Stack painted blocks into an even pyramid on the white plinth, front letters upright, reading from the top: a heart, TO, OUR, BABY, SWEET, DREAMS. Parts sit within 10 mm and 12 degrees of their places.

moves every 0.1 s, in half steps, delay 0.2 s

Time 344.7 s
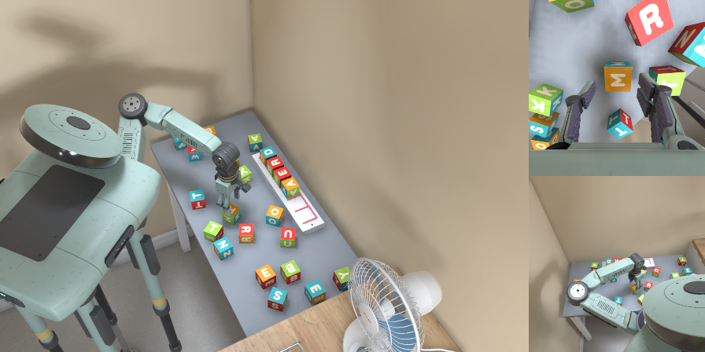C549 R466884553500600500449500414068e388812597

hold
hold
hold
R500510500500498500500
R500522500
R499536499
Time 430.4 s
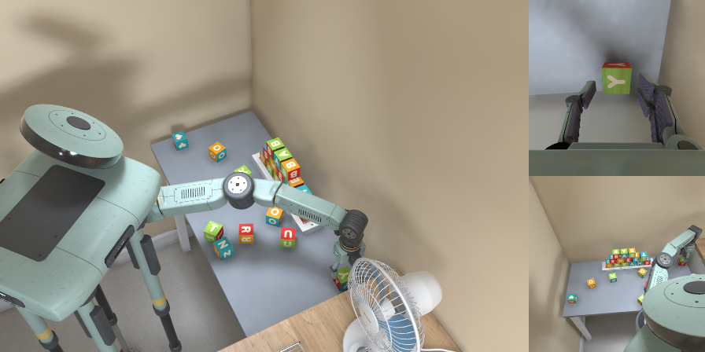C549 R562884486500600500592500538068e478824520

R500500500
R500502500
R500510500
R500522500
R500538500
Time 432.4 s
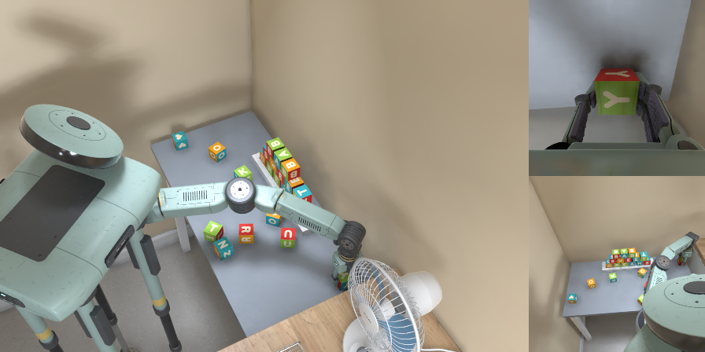C549 R562898486500600500593500537050e479831521

R494450513
R486424530500498500500
R475408555
R464402576499498501500
R457404593499496501500
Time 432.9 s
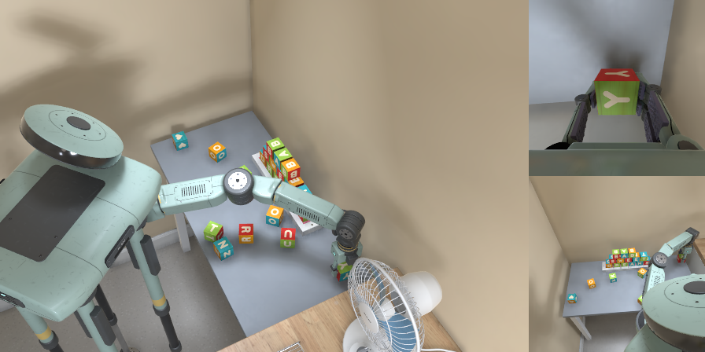C549 R559883492501600500593499538050e477822529

R453408600
R450416606500498503500
R448426609500496503500
R447452613
R445476618500496503500
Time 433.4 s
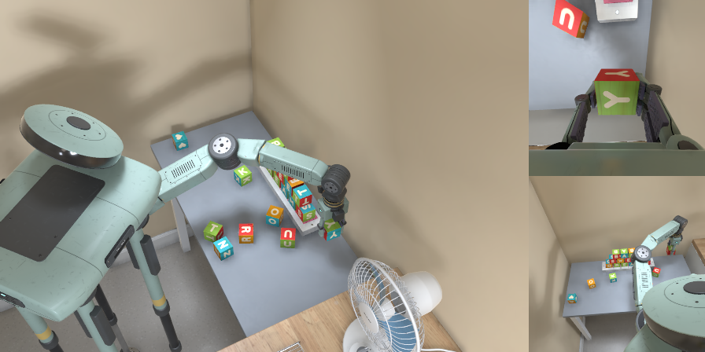C549 R547861518501600500591499540050e464807552

R444492622
R444498622499496501500
R445500615500496500500
R449500610
R458500591501498501500
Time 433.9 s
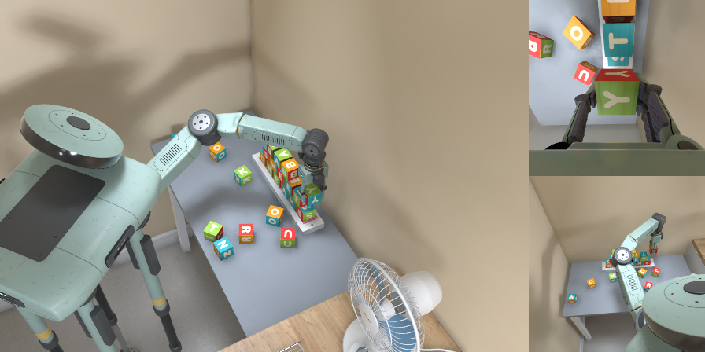C549 R533857549501600500590499543050e446804572

R471502565499498501500
R484510536
R492518517
R497518503
R500512500
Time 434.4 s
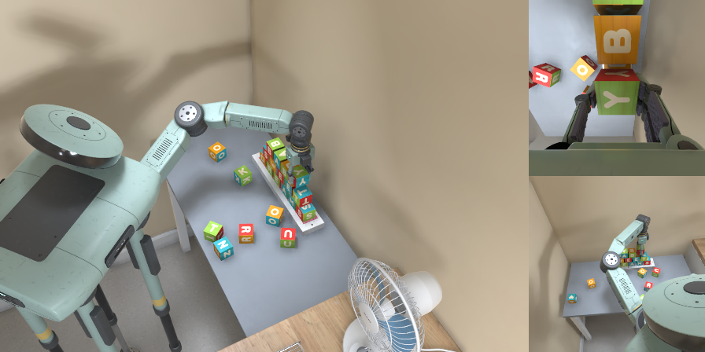C549 R526859564500600499590500544050e437805580

R500506500
hold
hold
hold
R500506500501498501500
R501514501
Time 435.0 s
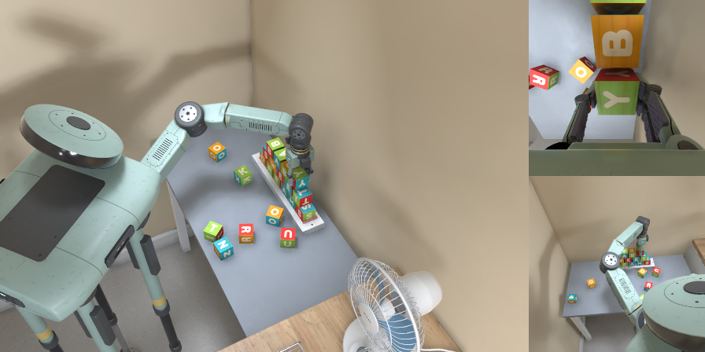C549 R526861564500600500590500544050e437805580

R501516501
R500514500
R500510500
R500506500500500500518
hold
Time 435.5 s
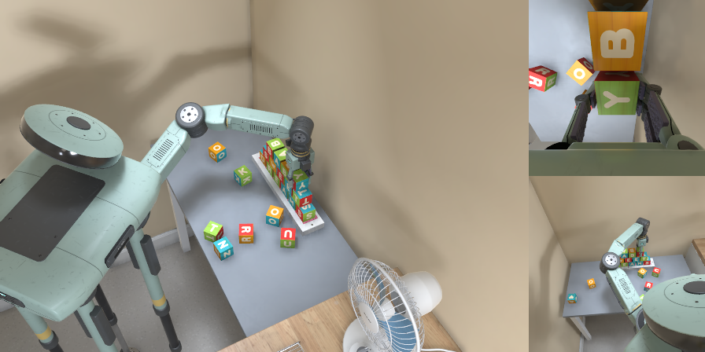C549 R526865565500600500589500545050e438806580

hold
hold
hold
hold
hold
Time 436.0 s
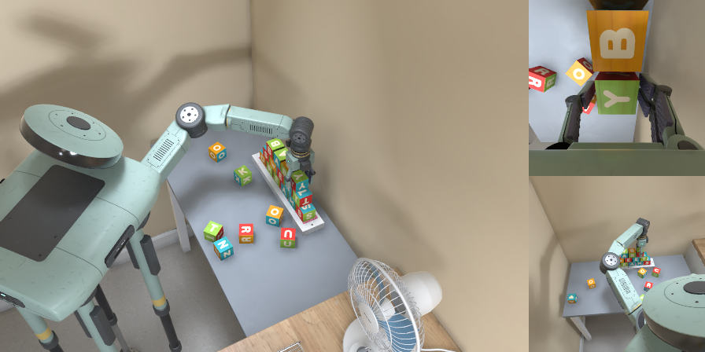C549 R526865565500600500589500545068e438807580

R500494500
R500482500
R500456497
R497432497
R487424491500504500500
R473434479500508500500e480476501
R450460463500514500500e467500522
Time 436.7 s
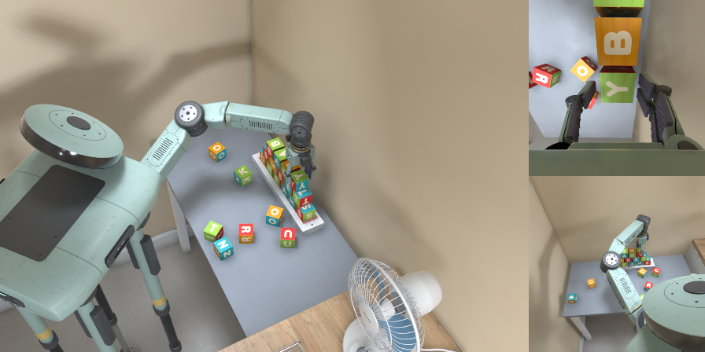C549 R526854564500600500589500545068e437801578

R429484450500520500500e452506532
R410510438500526500500e441504536
R401530430499526501500e438504533
R404554430499526501500e445514531
R407574433499526501500e455524529
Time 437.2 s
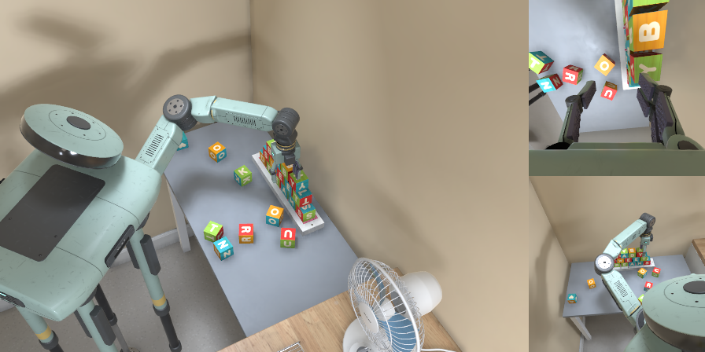C549 R509848552501600501596499529068e424801586

R412586437497526503500e466530526
R419590441497524503500e474534523
R432594450499520501500e485538519
R448596462499514501500
R469582478499508501500
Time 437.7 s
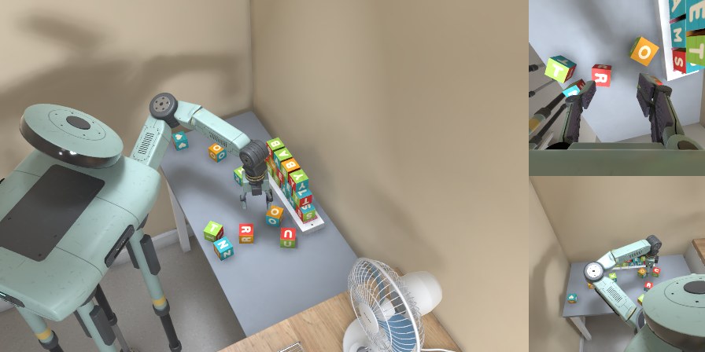C549 R486868536501600501600499507068e415808592

R487560491
R496532496
R499512499
hold
hold
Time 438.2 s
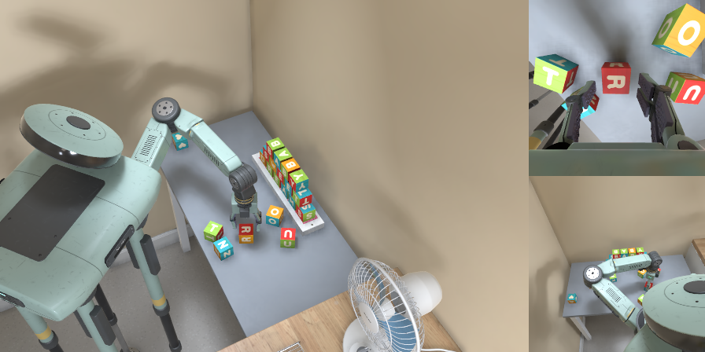C549 R480884531500600500600500502068e416813594

hold
R500510500500502500500
R500522500
R500536500499502501500
R499544501
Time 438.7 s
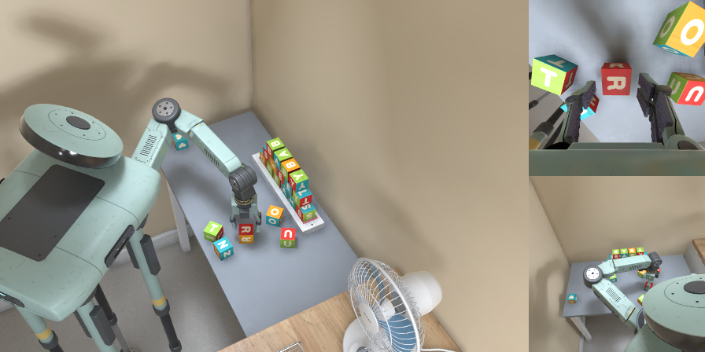C549 R480887531500600500600500501068e416814594

R499546501
R500540500
R500528500
R500516500500500500474
hold
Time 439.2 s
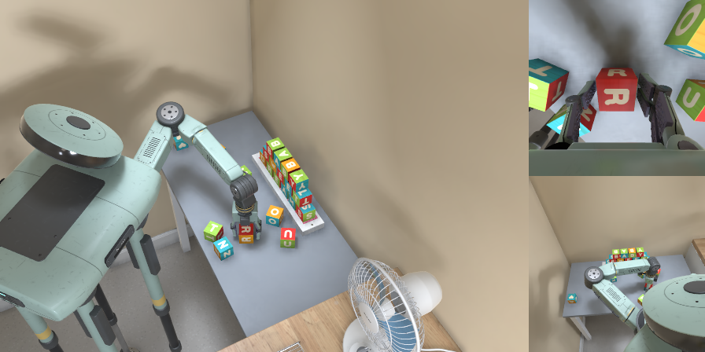C549 R480897532499600500600501501068e418819595

hold
hold
hold
hold
hold
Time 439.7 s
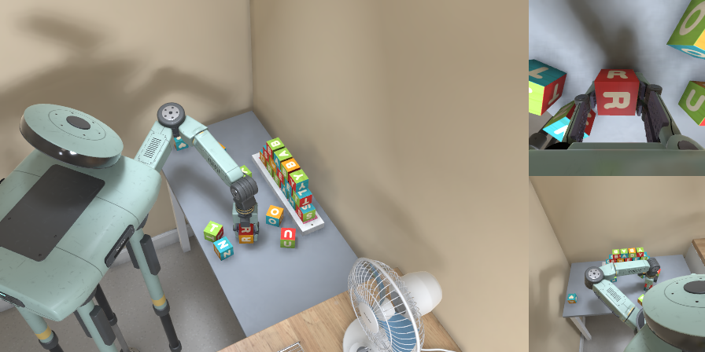C549 R480898532499600500600501501050e418819595

hold
hold
R500492500
R500482500500502500500
R504456504500510500500
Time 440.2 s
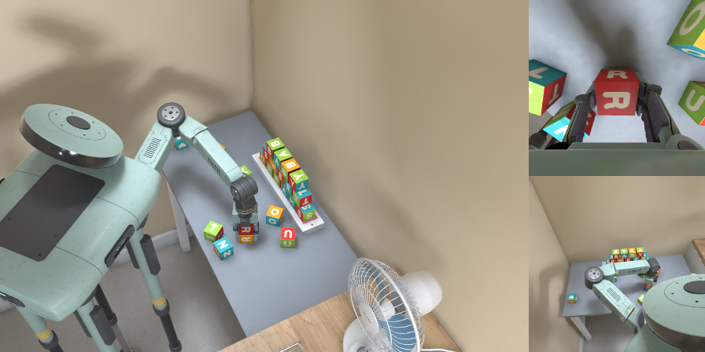C549 R480897532499600500600501501050e418819595

R510432509500520500500e487478499
R522410520500538500500e489476498
R531404531500556500500e496482496
R542400537500572500500
R546400541500582500500
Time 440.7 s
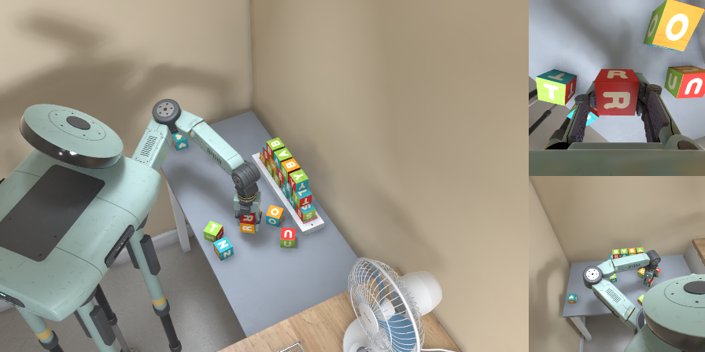C549 R484879536500600500597500474050e416814594

R549400544500588500500
R551402545501588501500
R552406547503590500500
R551416545501590499500
R549442547500590500500e527482482
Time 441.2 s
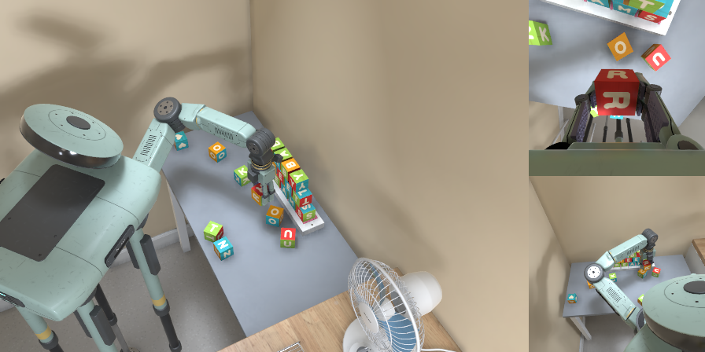C549 R497853547500600500551500414050e421810591

R549468547500588500500e527490484
R551488545501588499500
R549498544501588499500e530502487
R549502544501588499500e526492483
R548500546501586499500
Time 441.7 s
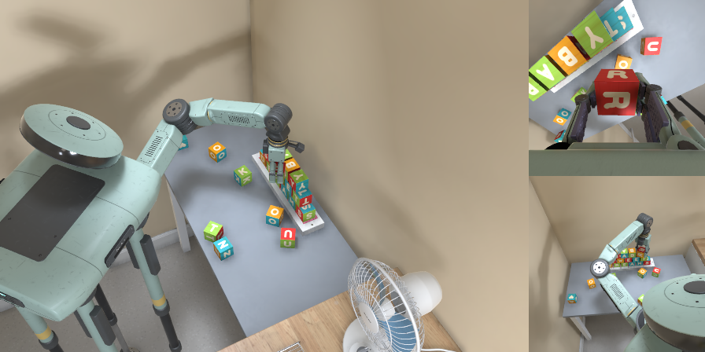C549 R510844559499600499472499404050e429809587

R549500544501584499500
R545502540501578499500
R536502532501564499500
R522504523501544499500
R513514512501524499500
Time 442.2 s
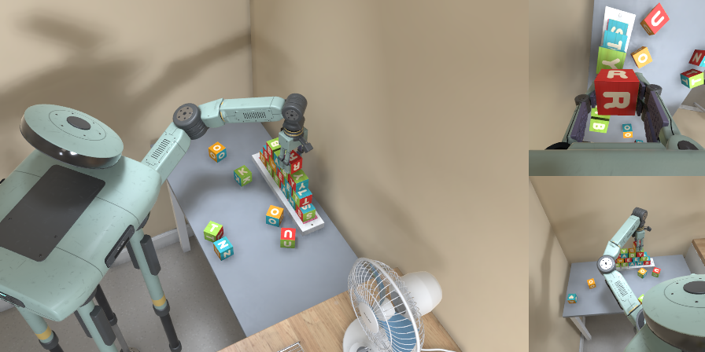C549 R522844569499600499416499445050e437811583

R506522505501510499500e497498503
R501518501e493490502
R499510501e494488500
R500504500
hold
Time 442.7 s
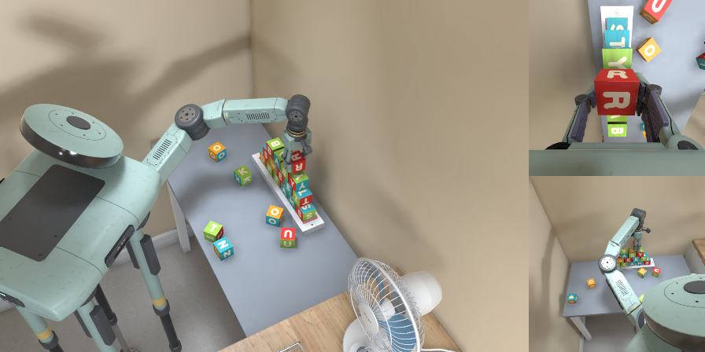C549 R523848571500600500410500456050e437810583

hold
R500506500500498500500
R499514499
R499518499
R500514500
R500510500
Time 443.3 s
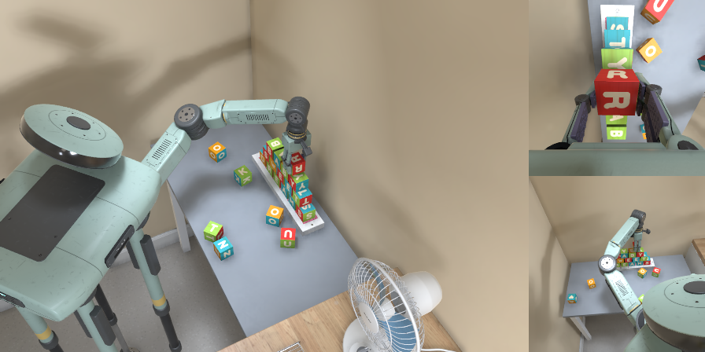C549 R523851571500600500411500455050e437811583

R500508500500500500518
hold
hold
hold
hold
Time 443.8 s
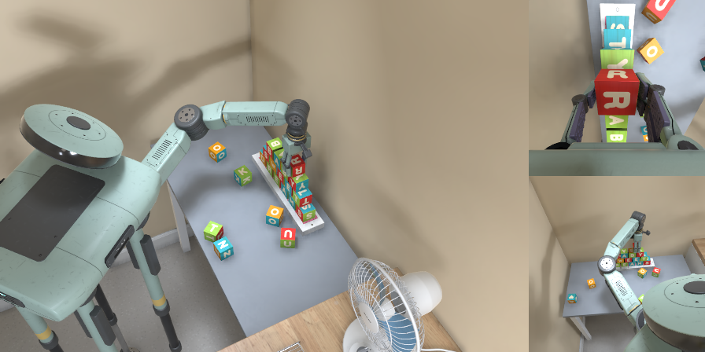C549 R523852571500600500411500455063e436812584

hold
R500498500
R500492500
R500482500
R499460499
R500436497
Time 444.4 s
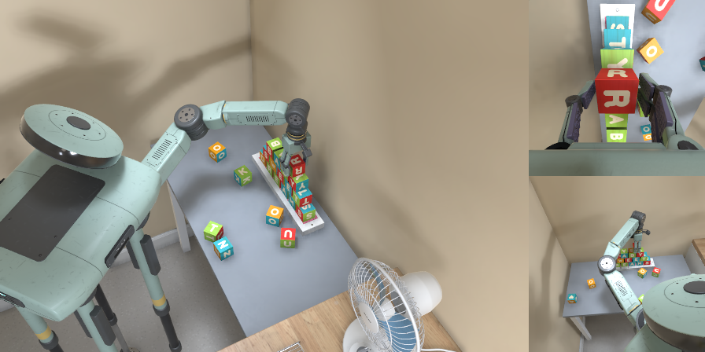C549 R523851571500600500411500455068e437811583

R500424497500498500500
R493430493500494500500
R472454480497484497500
R448480462494472495500
R426508445488452492500
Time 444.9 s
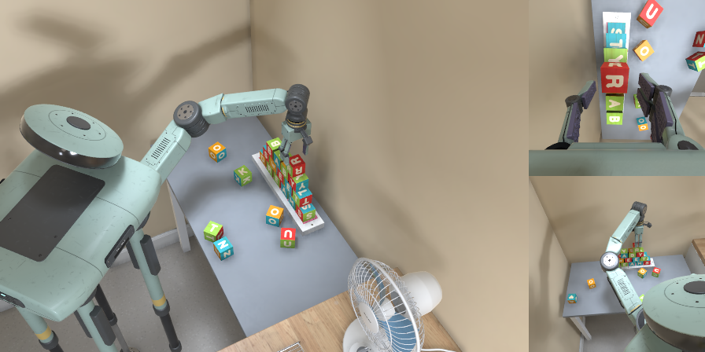C549 R521835569501600499413500450068e436803580

R421532432487434488500
R437560438485428487500
R461582451486432485500
R487594472489448488500
R499598486492466490500
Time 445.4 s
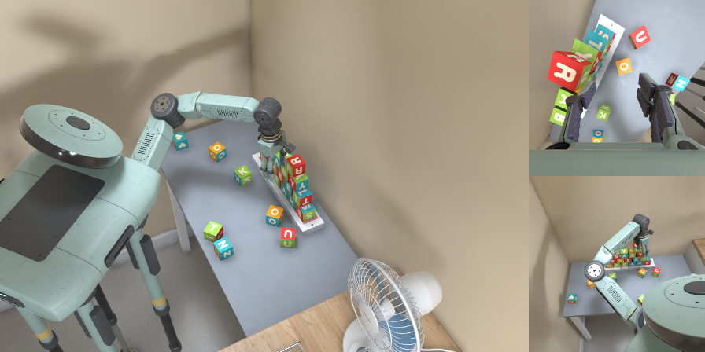C549 R505845555515599494451502413068e415806591

R503602494496482496500
R501602496
R501598499
R500592500
R499572501499500499500
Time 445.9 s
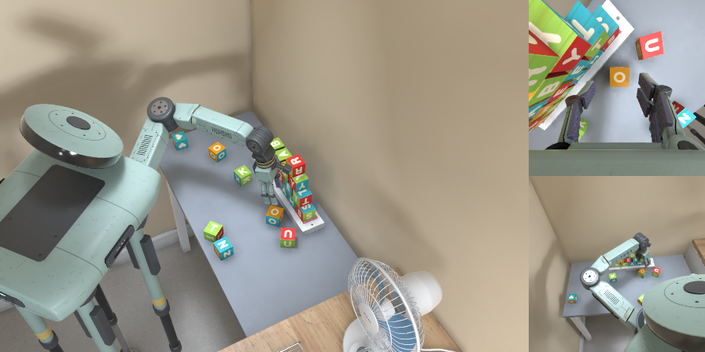C549 R505871553519598493466500406068e412816596

R499554499
R500528500
R500512500
hold
hold
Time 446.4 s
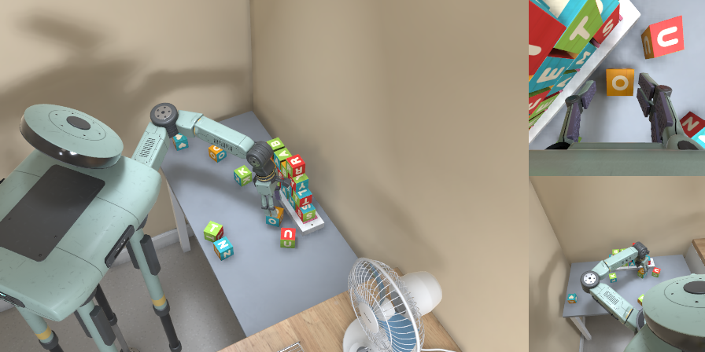C549 R505884553520598493466500406068e412822597

hold
R500502497
R500506494
R501514493501498501500
R502522491
R501534496500500500500
R500542497
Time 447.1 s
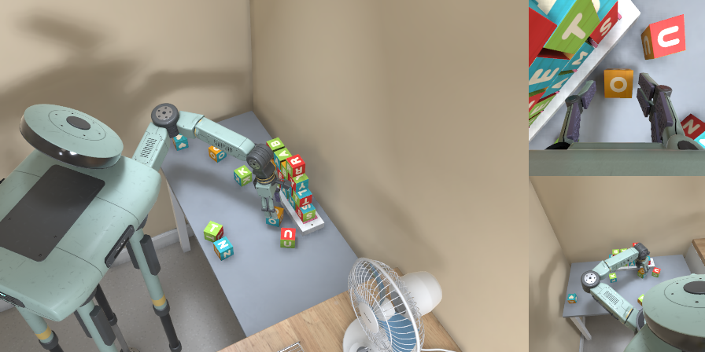C549 R505886551519598494467500406068e414822597

R500544500
R500538500
R499526501
R500514500500500500474
R500506500
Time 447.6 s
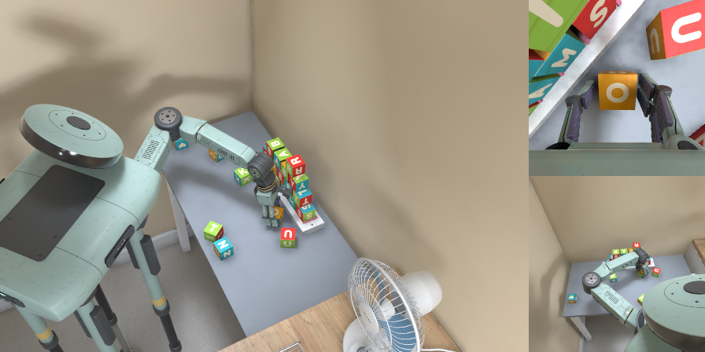C549 R505896551519598493467500406068e414827597

hold
hold
R500500500
hold
hold
